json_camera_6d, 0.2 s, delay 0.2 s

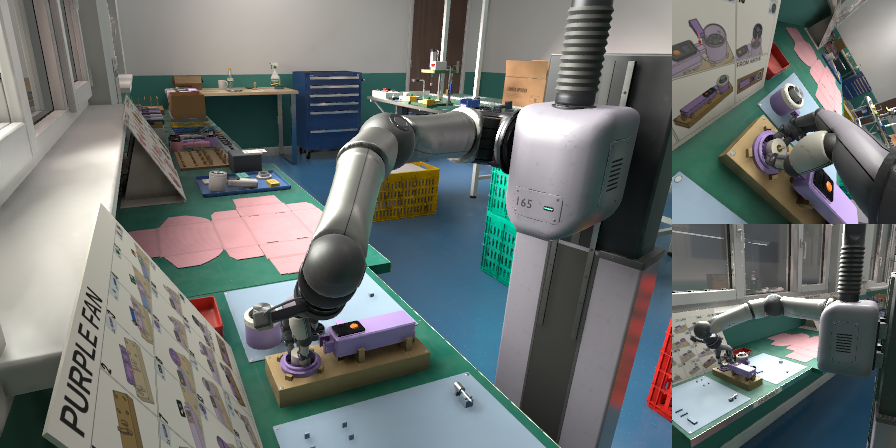R -51 181 660, -1 94 35, -38 -32 87, 18, tips 13 25 104, 20 55 105, 4 57 104, -8 34 49. Base. Camera 448, 1 -94 -35
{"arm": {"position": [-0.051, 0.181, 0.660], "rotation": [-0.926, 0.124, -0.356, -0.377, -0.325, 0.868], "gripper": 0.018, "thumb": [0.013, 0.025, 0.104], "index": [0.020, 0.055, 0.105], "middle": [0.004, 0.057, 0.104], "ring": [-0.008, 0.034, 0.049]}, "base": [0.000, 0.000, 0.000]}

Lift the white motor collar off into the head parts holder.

{"arm": {"position": [-0.048, 0.189, 0.656], "rotation": [-0.926, 0.128, -0.354, -0.377, -0.324, 0.868], "gripper": 0.003, "thumb": [0.015, 0.050, 0.094], "index": [0.019, 0.042, 0.100], "middle": [0.005, 0.046, 0.100], "ring": [-0.008, 0.035, 0.048]}, "base": [0.000, 0.000, -0.001]}
